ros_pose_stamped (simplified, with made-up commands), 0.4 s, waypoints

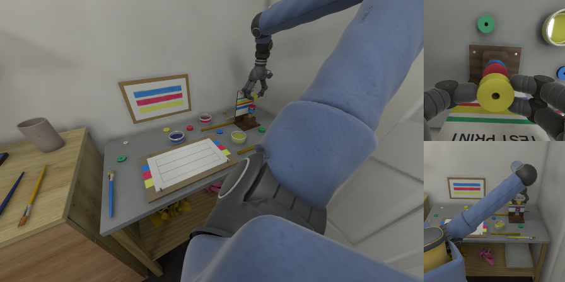R 244 -941 192, 1 1 -100, 56 83 1, 34, tips 0 -29 158, 15 27 160, -15 26 160. Base. Head -63 37. Camera 90 -86 504, 36 -71 -61, -89 -46 0
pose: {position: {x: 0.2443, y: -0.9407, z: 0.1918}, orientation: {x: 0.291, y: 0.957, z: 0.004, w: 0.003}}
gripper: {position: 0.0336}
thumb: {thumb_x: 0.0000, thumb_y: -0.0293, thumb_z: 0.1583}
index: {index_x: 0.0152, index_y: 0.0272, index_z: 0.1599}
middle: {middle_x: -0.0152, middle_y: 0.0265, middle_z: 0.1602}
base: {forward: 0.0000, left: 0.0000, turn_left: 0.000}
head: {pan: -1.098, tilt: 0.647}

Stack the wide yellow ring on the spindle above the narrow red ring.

pose: {position: {x: 0.2445, y: -0.9413, z: 0.1626}, orientation: {x: 0.291, y: 0.957, z: 0.003, w: 0.003}}
gripper: {position: 0.0188}
thumb: {thumb_x: 0.0000, thumb_y: -0.0255, thumb_z: 0.1567}
index: {index_x: 0.0152, index_y: 0.0238, index_z: 0.1590}
middle: {middle_x: -0.0152, middle_y: 0.0234, middle_z: 0.1591}
